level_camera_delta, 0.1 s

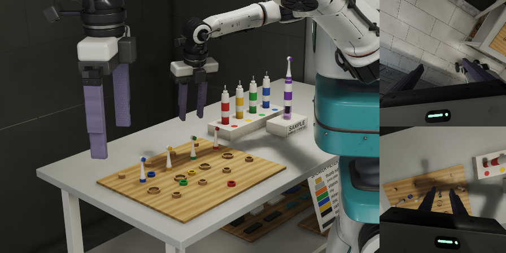R -10 629 1733, -8 99 15, 91 1 41, 44. L -135 377 954, 0 100 0, 17 0 99, 128. Base. Camera 769, -1 36 93, 100 2 0

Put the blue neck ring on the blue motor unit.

R466497460497507499496 L500500500500500500500 B500500500
